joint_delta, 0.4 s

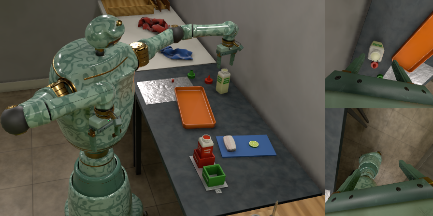R joints 136 60 -104 132 -100 114 -147, 334 -238 1126, 0 0 -100, 0 -100 0, 110. L joints 106 98 -90 64 127 -119 -17, 278 738 1023, 1 -1 -100, -39 -92 1, 77. Torso joints 322. Base. Camera 1154 -1000 2053, -49 66 -57, 79 62 4

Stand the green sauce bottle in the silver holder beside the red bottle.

R500499500499500500500500 L488482482451481542454500
